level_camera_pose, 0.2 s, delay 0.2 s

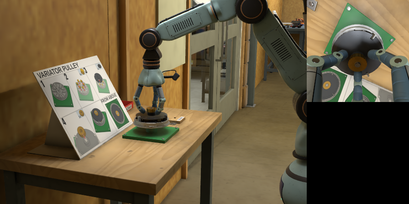R -7 391 1521, 0 100 0, -31 0 -95, 44, tips 0 -30 147, 26 15 147, -26 15 146. Base. Camera 486, 0 23 97, 100 0 0
R498598630500600500469500405044t500500500i500500500m500500500 B500500500

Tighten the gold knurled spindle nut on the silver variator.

R498598630500600500490500401018t500509500i491495500m507496501
